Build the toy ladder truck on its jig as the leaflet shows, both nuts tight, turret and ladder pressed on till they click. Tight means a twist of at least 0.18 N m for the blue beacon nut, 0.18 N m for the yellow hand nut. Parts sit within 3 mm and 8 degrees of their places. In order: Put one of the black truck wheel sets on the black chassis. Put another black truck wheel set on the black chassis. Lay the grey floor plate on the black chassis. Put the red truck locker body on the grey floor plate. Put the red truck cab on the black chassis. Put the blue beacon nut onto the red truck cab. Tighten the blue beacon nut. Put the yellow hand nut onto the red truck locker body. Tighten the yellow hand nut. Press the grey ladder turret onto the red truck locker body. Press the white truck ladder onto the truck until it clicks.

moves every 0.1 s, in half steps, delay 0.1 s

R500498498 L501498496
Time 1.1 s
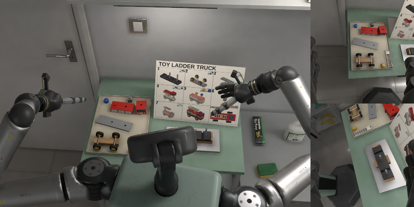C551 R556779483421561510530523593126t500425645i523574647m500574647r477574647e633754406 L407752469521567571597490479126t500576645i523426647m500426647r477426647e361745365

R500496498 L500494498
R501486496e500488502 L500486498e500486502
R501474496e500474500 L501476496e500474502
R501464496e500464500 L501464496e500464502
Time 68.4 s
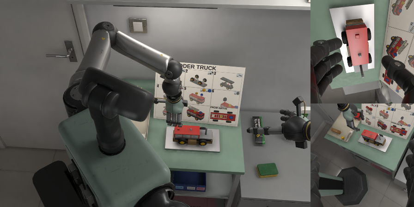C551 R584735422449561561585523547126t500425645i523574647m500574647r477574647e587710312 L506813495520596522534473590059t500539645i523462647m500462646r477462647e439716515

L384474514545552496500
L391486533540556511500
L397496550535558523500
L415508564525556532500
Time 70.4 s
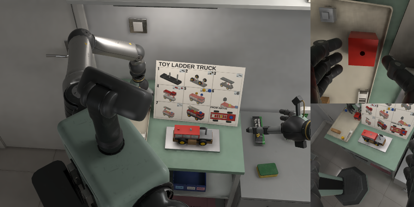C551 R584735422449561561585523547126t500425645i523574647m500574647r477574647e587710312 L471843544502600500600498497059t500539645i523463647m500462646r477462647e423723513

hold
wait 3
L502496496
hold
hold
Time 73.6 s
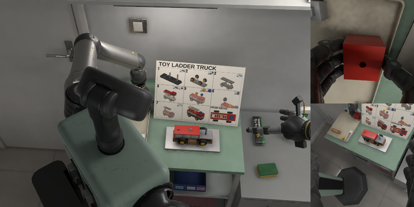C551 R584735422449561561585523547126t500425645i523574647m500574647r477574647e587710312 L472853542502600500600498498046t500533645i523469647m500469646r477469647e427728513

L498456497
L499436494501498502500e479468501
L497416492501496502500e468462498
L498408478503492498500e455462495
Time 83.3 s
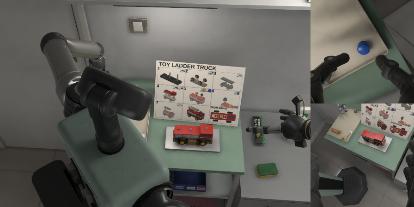C551 R584735423449561561585523547126t500425645i523574647m500574647r477574647e587710313 L423846557501600500427500568038t500529645i523397629m500473646r477397629e401721507

hold
hold
L499498498
hold
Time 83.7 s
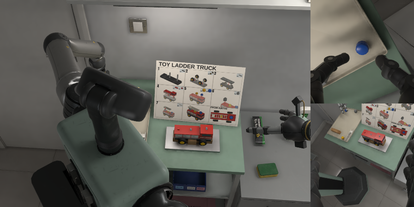C551 R584735422449561561585523547126t500425645i523574647m500574647r477574647e587710313 L423846557501600500427500568038t500529645i523397629m500473646r477397629e402722507

hold
hold
L501496494
hold
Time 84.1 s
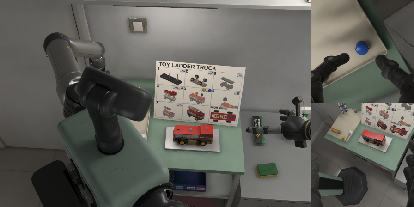C551 R584735422449561561585523547126t500425645i523574647m500574647r477574647e587710313 L423846557501600500427500568038t500529645i523397629m500473646r477397629e401722507

hold
hold
L499506498
L502516499
L503528501
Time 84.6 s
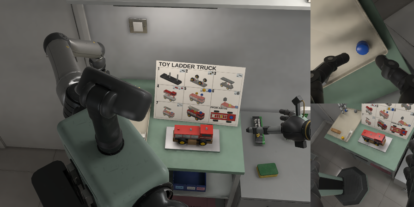C551 R584735422449561561585523547126t500425645i523574647m500574647r477574647e587710313 L423847557501600501427500568038t500529645i523397629m500473646r477397629e403723507

L503538501
L503536501
L502528499
L499518498
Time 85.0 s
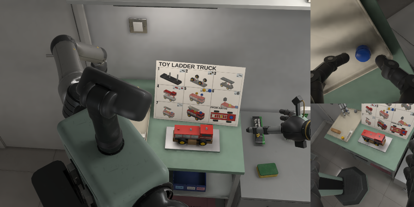C551 R584735422449561561585523547126t500425645i523574647m500574647r477574647e587710313 L424855558501600500427500568038t500529645i523397629m500473646r477397629e408727509

L499508498
L501502497
hold
hold
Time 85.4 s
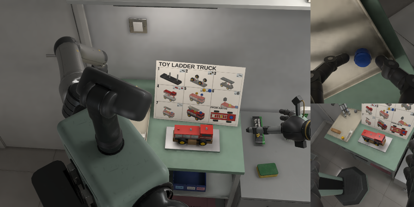C551 R584735422449561561585523547126t500425645i523574647m500574647r477574647e587710313 L424857558501600501427500568038t500529645i523397629m500473646r477397629e409728509

Lt500498500m500501500
Lt500495500m500504500
hold
Lt500495500m500504500
Lt500495500m500504500
Lt500495500m500504500
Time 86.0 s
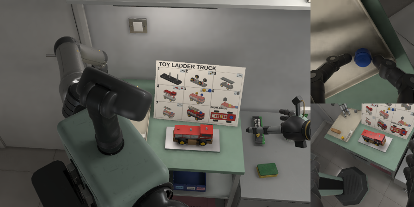C551 R584735422449561561585523547126t500425645i523574647m500574647r477574647e587710313 L424857558501600501427500568028t500524645i523397629m500477646r477397629e409728509

Lt500495500m500504500
Lt500495500m500504500
Lt500499500m500502500
Lt500496498i500502502m500508497r500503503
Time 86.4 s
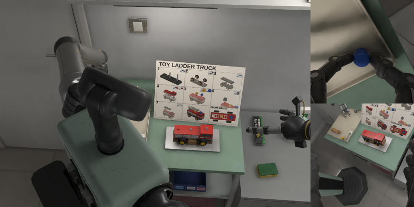C551 R584735422449561561585523547126t500425645i523574647m500574647r477574647e587710313 L424857558501600501427500568023t500521645i523398629m500480646r477397629e409728509

Lt500492497i500506505m500513495r500506505
Lt500491497m500514495r500506505
Lt500490497i500506505m500514496r500506505
L499494498i500506505r500506505
L500488496t500491497i500506505r500506505
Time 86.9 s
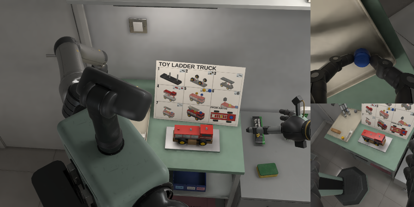C551 R584735422449561561585523547126t500425645i523574647m500574647r477574647e587710313 L424857558501600500427500568021t500520645i523403634m500481646r477403634e409728509

L504476491504496500500i500507505m500514495r500507505
L508464483509492499500
L520454464517484497500
L534448446527476495500i500503502r500502501
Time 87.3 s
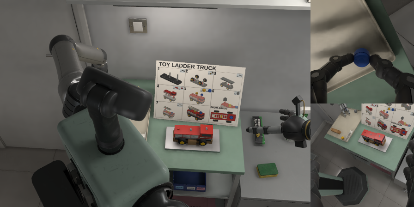C551 R584735423449561561585523547126t500425645i523574647m500574647r477574647e587710313 L426852556501600505424497565021t500519645i523411640m500481646r477411640e400722506

L549450427538466493500r500503501
L562452414544460487500
L573456410539458480500r500504502
L582458412535458476500r500506503
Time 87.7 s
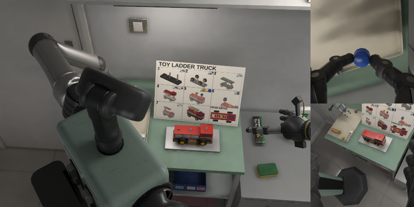C551 R584735422449561561585523547126t500425645i523574647m500574647r477574647e587710313 L437841540503594534409489540021t500519645i523413641m500481646r477414641e388716500

L590464418523460472500
L600470426509462466500r500505502
L606474436498464463500r500504502
L607478441489466464500
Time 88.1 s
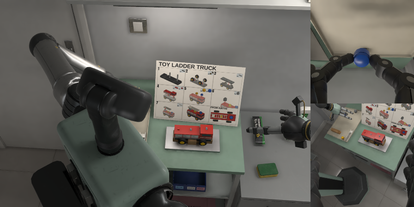C551 R584735422449561561585523547126t500425645i523574647m500574647r477574647e588710313 L459834524511587547401507509021t500519645i523413641m500481646r477420644e394719504

L609478441485466465500e571518534
L609478444483466466500e581516532
L613478451481466469500e596514532
L612486454476466477500e612518529
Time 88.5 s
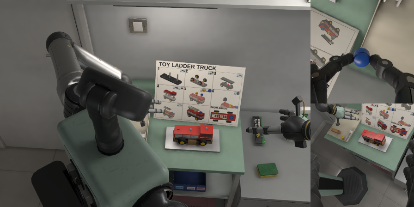C551 R584735422449561561585523547126t500425645i523574647m500574647r477574647e588710313 L483830511523588542407533481021t500519645i523413641m500481646r477422645e411723510

L614488464474468488500
L618492469470468497500
L621494474468468506500
L618496478469468510500
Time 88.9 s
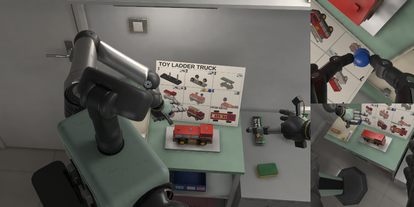C551 R584735422449561561585523547126t500425645i523574647m500574647r477574647e587710313 L509828504521594528418532453021t500519645i523413641m500481646r477422645e440726514

L617498479470468512500e641504481
L614498479471468514500
L601498480474472511500
L583502482479478511500
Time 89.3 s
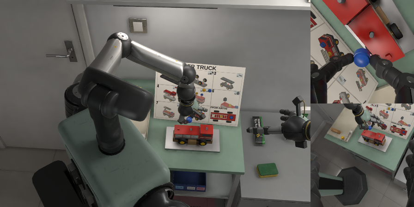C551 R584735422449561561585523547126t500425645i523574647m500574647r477574647e587710312 L535829499508599508430511430021t500519645i523413641m500481646r477422645e468728508

L555504490486484508500
L532504494492490503500
L512502497496496500500
hold
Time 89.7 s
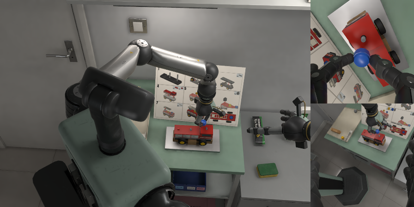C551 R584735422449561561585523547126t500425645i523574647m500574647r477574647e587710312 L546830497502600499437500422021t500519645i523413641m500481646r477422645e478730503

hold
hold
hold
hold
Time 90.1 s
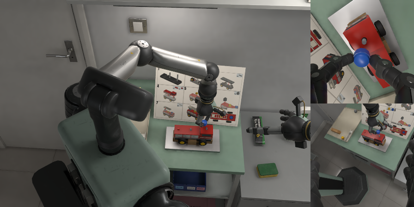C551 R584735422449561561585523547126t500425645i523574647m500574647r477574647e587710312 L546830497502600499437500422021t500519645i523413641m500481646r477422645e478730503

L497500499
L497500502
hold
L496498500
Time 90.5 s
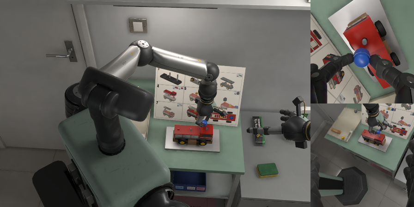C551 R584735422449561561585523547126t500425645i523574647m500574647r477574647e587710312 L546830497502600499437500422021t500519645i523413641m500481646r477422645e478730503

hold
hold
L503500493
L508502490
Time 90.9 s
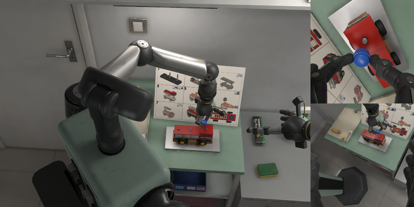C551 R584735422449561561585523547126t500425645i523574647m500574647r477574647e587710312 L546830497502600499437500422021t500519645i523413641m500481646r477422645e478730503

L512504485499500503500
L514508484
L510510486
L503512493
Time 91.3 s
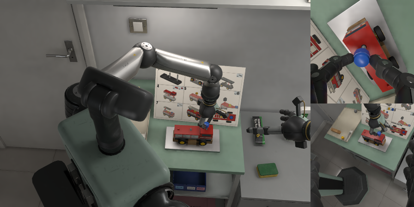C551 R584735422449561561585523547126t500425645i523574647m500574647r477574647e587710312 L549832494501600498437499422021t500519645i523413641m500481646r477422645e483731500

L499512498
L497510499
L497510499
L497512499
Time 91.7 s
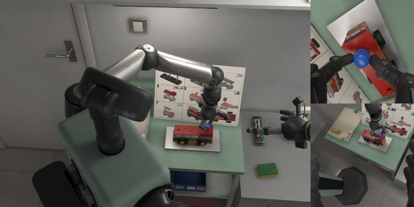C551 R584735422449561561585523547126t500425645i523574647m500574647r477574647e587710312 L550833494501600498437499422020t500519644i523413641m500480646r477422645e483732499

hold
hold
L494504501
hold
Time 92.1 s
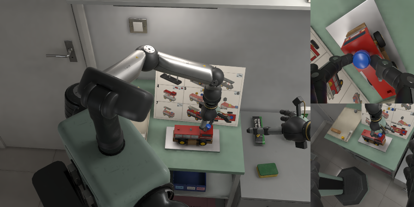C551 R584735422449561561585523547126t500425645i523574647m500574647r477574647e587710312 L550834494501600498437499422021t500519644i523413641m500481646r477422645e483733499

L494504501500506500500t500491497m500517494
L495504503500532500500t500489496m500519493
L495504503501562502500e519486493
L497504502501586502500
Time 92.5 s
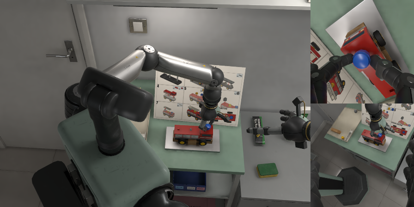C551 R584735422449561561585523547126t500425645i523574647m500574647r477574647e587710312 L550834494501600498425499434020t500519644i523413641m500481646r477422645e485731499

L497504502498600501500
L497504502498606501500e518478491
L497504502500608500500
L495504503500608500500
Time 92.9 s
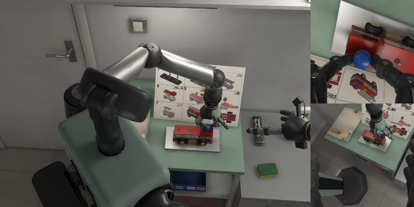C551 R584735422449561561585523547126t500425645i523574647m500574647r477574647e587710312 L550834493499600499400499503020t500520644i523413641m500481646r477422645e487725498

L497504502501606502500e519474488
L498500501501608502500
L498496501500606500500
L496498500498608501500
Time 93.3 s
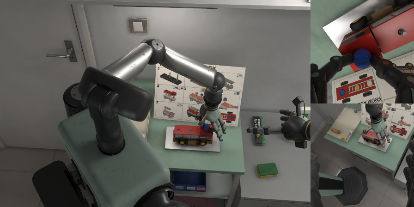C551 R584735422449561561585523547126t500425645i523574647m500574647r477574647e587710312 L550835493498600500433499575020t500520645i523413641m500482646r477422645e490720497

L497498502498606501500
L497498502501606502500e512492493
L497498502501608502500e502500496
L496498500498606501500e500502500
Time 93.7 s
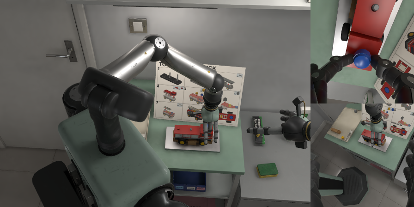C551 R584735422449561561585523547126t500425645i523574647m500574647r477574647e587710312 L550835493499600502509498600020t500520644i523413641m500482646r477422645e492717496

L496498500498606501500e496502500
L496498500500606500500e497504502
L496498500500606500500e497504502
L497498502501608502500e500506500
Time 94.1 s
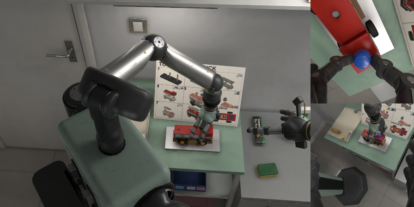C551 R584735422449561561585523547126t500425645i523574647m500574647r477574647e587710312 L550835493500600502578498563020t500520644i523413641m500482646r477422645e490717497

L497500502501606502500
L497500502498608501500e502500499
L496498500498606501500e498510504
L497500502498606501500e500506500
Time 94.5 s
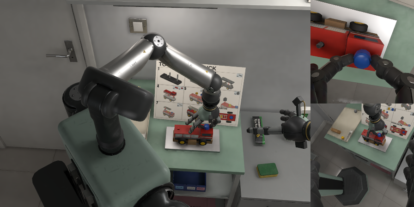C551 R584735422449561561585523547126t500425645i523574647m500574647r477574647e587710312 L550835494502600501599499487020t500520645i523413641m500482646r477422645e489717498

L498500501498608501500e505504497
L498498501500606500500e502504499
L497498499500606500500
L498498501499592503500
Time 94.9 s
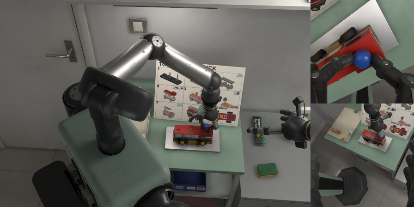C551 R584735422449561561585523547126t500425645i523574647m500574647r477574647e587710312 L550835494502600500551498414020t500520645i523413641m500482646r477422645e489716498

L498498501501576502500
L498498501500544500500
L498498501500516500500
hold
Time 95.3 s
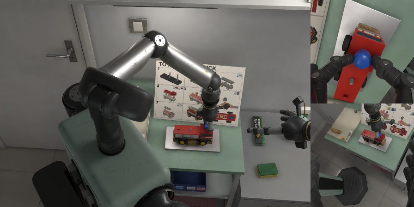C551 R584735422449561561585523547126t500425645i523574647m500574647r477574647e587710312 L550835494502600499517499401020t500520645i523413641m500482646r477422645e491713496

hold
Lt500494498m500509497
Lt500499500m500501500
Lt500501500m500499500
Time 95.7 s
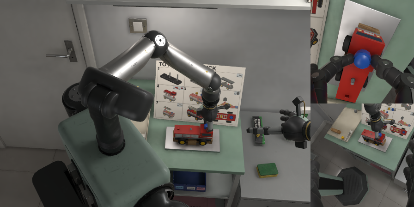C551 R584735422449561561585523547126t500425645i523574647m500574647r477574647e587710312 L550835494502600499516499401021t500521645i523413641m500482646r477422645e492713496

hold
Lt500501500m500499500
Lm500499500
Lt500504500m500496500
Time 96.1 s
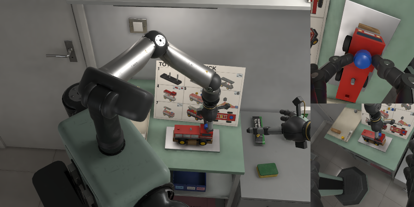C551 R584735422449561561585523547126t500425645i523574647m500574647r477574647e587710312 L550835494502600499517499401025t500523645i523413641m500480646r477422645e492713496

Lt500504499m500497500
Lt500504499
Lt500502499
L494498499500498500500t500501500i500496497m500499500r500493496
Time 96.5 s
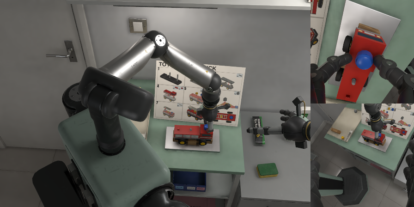C551 R584735422449561561585523547126t500425645i523574647m500574647r477574647e587710312 L550835494502600499517499401031t500526644i523413641m500477646r477422645e492713496

L496498498499492498500i500492494m500498500r500486492
L497496499499476498500i500488491r500484491
L497496499500454500500r500484490
L497496499502430499500i500492493m500499501r500488492
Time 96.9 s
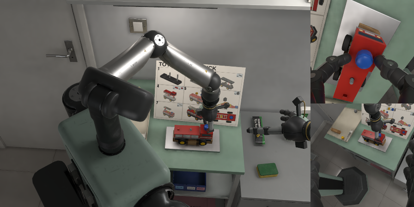C551 R584735422449561561585523547126t500425645i523574647m500574647r477574647e587710312 L550835494502600499529499404034t500527644i523405635m500475646r477408638e490714497

L496498498502406499500i500495496r500492493
L497498495501392497500i500496497
L498498497501390497500r500496496
L498498497501390497500r500498498
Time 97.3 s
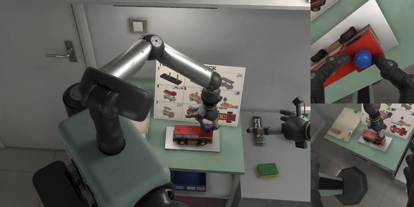C551 R584735422449561561585523547126t500425645i523574647m500574647r477574647e587710312 L550835494502600501585499448035t500527644i523397629m500474647r477402633e487720499

L498498497502388499500
L498500497502390499500i500499499
L498500497501390497500r500498498
L498498497501388497500
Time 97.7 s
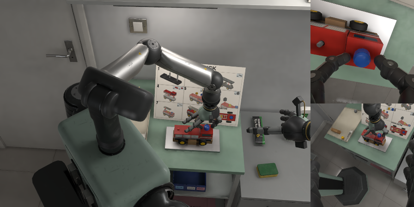C551 R584735422449561561585523547126t500425645i523574647m500574647r477574647e587710312 L550835494501600503596498529035t500527644i523399630m500475647r477403634e485727499

L499498498501388497500
L499498498501388497500
L499498498502390499500
L499498498502388499500
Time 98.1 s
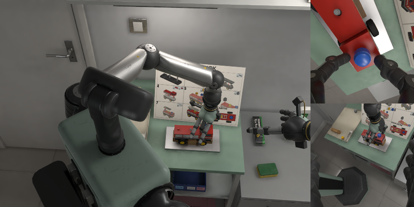C551 R584735422449561561585523547126t500425645i523574647m500574647r477574647e587710312 L550835493500600503542498591035t500527644i523399630m500475647r477404635e484733498

L501498497501388497500
L499498498501390497500e505514492
L497498499501390497500e508500495
L497498499501388497500e511496495
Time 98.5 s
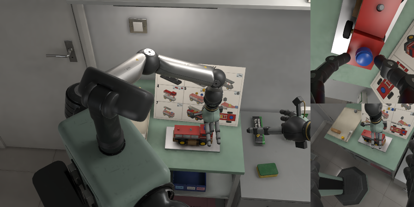C551 R584735422449561561585523547126t500425645i523574647m500574647r477574647e587710312 L550835493498600502459497591035t500527644i523399630m500475647r477404635e484736498

L498498501501390497500e507500496
L498498501501388497500e505502497
L497498499501388497500e505504497
L497498499501390497500
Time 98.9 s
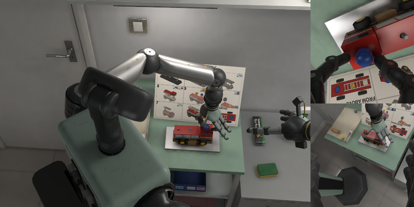C551 R584735422449561561585523547126t500425645i523574647m500574647r477574647e587710312 L550835494498600501405498530035t500527644i523399630m500475647r477404635e484736498

L496498500501388497500e499506498
L496500500501396497500
L497500499501412497500e502504499
L496502500502436499500e502496499
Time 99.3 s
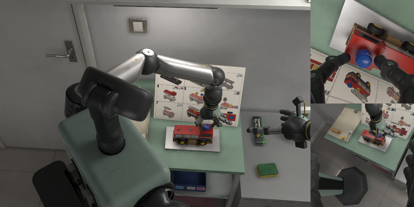C551 R584735422449561561585523547126t500425645i523574647m500574647r477574647e587710312 L550835494500600500412500453035t500527644i523399630m500475647r477404635e483737498

L498498501502470499500
hold
hold
hold
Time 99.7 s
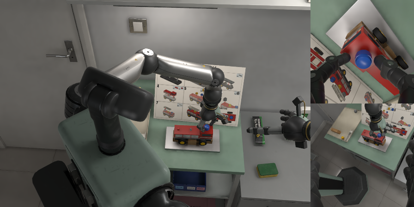C551 R584735422449561561585523547126t500425645i523574647m500574647r477574647e587710312 L550835494500600500424500435035t500527644i523399630m500475647r477404635e483737498

hold
hold
L496498498
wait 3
L494498501t500497501m500504500r500493494
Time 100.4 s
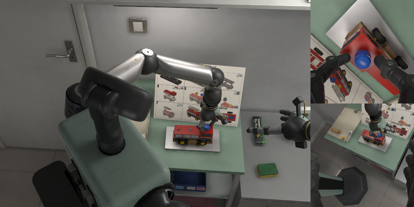C551 R584735422449561561585523547126t500425645i523574647m500574647r477574647e587710312 L550835494500600500424500436035t500527644i523399630m500475647r477404635e483737498

L491498501t500496501m500506500
Lt500496500
Lt500495500m500506500
Lt500494500m500501500
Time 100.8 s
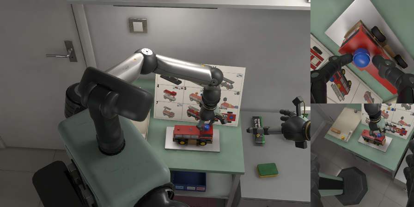C551 R584735422449561561585523547126t500425645i523574647m500574647r477574647e587710312 L549835494500600500424500435026t500523645i523399630m500479647r477399631e482737499

hold
Lt500499500m500502499
L497498499500506500500t500496498i500500499m500511496r500499499
L498498501500534500500t500491496i500503502m500518493r500502502
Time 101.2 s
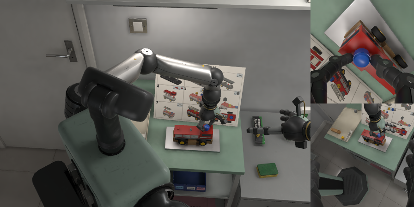C551 R584735422449561561585523547126t500425645i523574647m500574647r477574647e587710312 L549835494500600500422500437023t500521645i523399631m500480647r477399631e482737499

L497498499500564500500t500487495i500506505m500522491r500506505
L497498499500590500500i500506505m500520492r500508506e512478500
L497498499498604501500i500505503r500508506
L497498499498610501500i500504503r500506504
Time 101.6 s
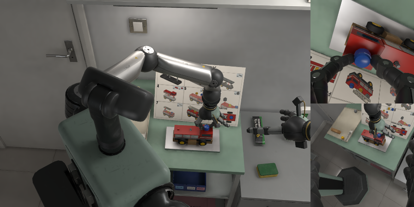C551 R584735422449561561585523547126t500425645i523574647m500574647r477574647e587711312 L549835494500600500400500495021t500520645i523408638m500482646r477407637e483733499

L497498499500610500500r500507504
L496498500500610500500i500505503r500506504e517474497
L496498500499612503500i500502501m500519493r500506504
L496498500499612503500r500506503
